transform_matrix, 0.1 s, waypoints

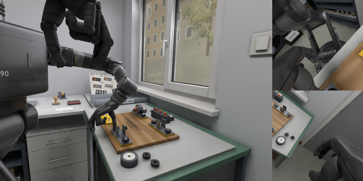R 417 -159 346, 0 0 -100, 82 58 0, 37, tips 15 21 124, 24 72 125, 6 73 125, -10 40 66, -22 39 59. L 297 197 59, 0 -1 -100, 93 38 0, 78, tips 8 1 124, 24 -92 126, 7 -92 125, -10 -40 66, -22 -39 60. Base. Camera 567 -385 335, -20 97 -15, 98 21 2
right matrix: -0.579 0.815 0.000 0.417 0.815 0.579 0.000 -0.159 0.000 0.000 -1.000 0.346; gripper: 0.037; thumb: 0.015 0.021 0.124; index: 0.024 0.072 0.125; middle: 0.006 0.073 0.125; ring: -0.010 0.040 0.066; little: -0.022 0.039 0.059
left matrix: -0.379 0.925 0.002 0.297 0.925 0.379 -0.006 0.197 -0.006 -0.001 -1.000 0.059; gripper: 0.078; thumb: 0.008 0.001 0.124; index: 0.024 -0.092 0.126; middle: 0.007 -0.092 0.125; ring: -0.010 -0.040 0.066; little: -0.022 -0.039 0.060
base: 0.000 0.000 0.000

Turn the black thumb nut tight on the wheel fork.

right matrix: -0.573 0.820 -0.002 0.416 0.820 0.573 -0.001 -0.159 0.000 -0.002 -1.000 0.347; thumb: 0.014 0.021 0.124; index: 0.025 0.071 0.125; middle: 0.006 0.072 0.125; little: -0.021 0.039 0.059
left matrix: -0.384 0.924 -0.002 0.289 0.924 0.384 0.008 0.217 0.008 0.002 -1.000 0.059; gripper: 0.072; thumb: 0.016 -0.006 0.125; index: 0.024 -0.092 0.125; ring: -0.010 -0.041 0.065; little: -0.021 -0.039 0.059
base: 0.000 0.000 0.001
